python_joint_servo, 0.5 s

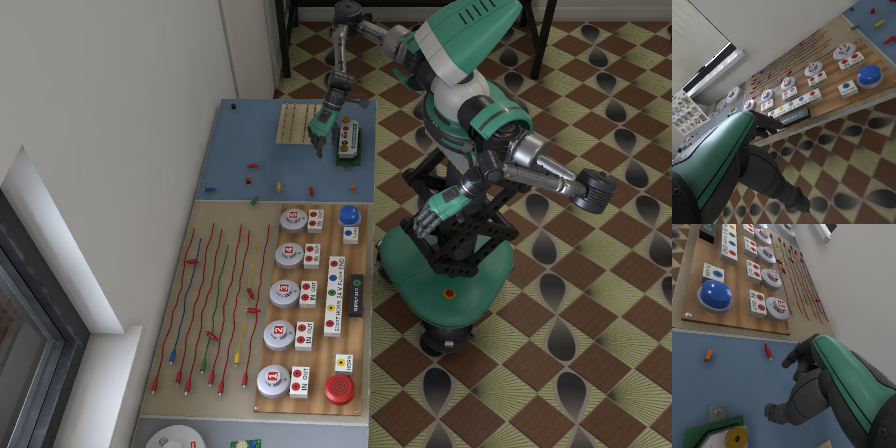R joints 115 69 -100 134 71 -62 45, 438 -142 112, 0 -1 -100, 90 44 0, 38, tips 15 8 125, 15 79 126, 6 43 75, -10 40 66, -22 39 59. L joints 100 110 -58 128 106 -78 7, 358 375 245, 0 0 -100, -97 26 0, 96, tips 15 12 123, 21 -106 124, 4 -106 125, -13 -107 122, -28 -104 102. Torso joints 214. Base. Camera 1049 1259 1563, -26 -59 -77, -89 45 -4
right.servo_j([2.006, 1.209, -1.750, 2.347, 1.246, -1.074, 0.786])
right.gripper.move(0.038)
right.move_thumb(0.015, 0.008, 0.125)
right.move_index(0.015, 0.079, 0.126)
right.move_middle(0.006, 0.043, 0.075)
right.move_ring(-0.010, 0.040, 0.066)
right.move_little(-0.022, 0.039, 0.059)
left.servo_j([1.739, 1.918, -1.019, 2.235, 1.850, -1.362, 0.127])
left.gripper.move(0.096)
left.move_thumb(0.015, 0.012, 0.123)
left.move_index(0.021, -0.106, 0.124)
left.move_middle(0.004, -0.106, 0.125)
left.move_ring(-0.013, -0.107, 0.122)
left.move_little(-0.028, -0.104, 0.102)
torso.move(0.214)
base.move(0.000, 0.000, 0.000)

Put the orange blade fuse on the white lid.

right.servo_j([1.879, 1.130, -1.671, 2.177, 1.733, -0.919, -0.149])
right.gripper.move(0.012)
right.move_thumb(0.015, 0.028, 0.125)
right.move_index(0.015, 0.063, 0.126)
right.move_ring(-0.010, 0.040, 0.065)
right.move_little(-0.021, 0.039, 0.059)
left.servo_j([1.731, 1.922, -1.035, 2.240, 1.842, -1.347, 0.125])
torso.move(0.219)
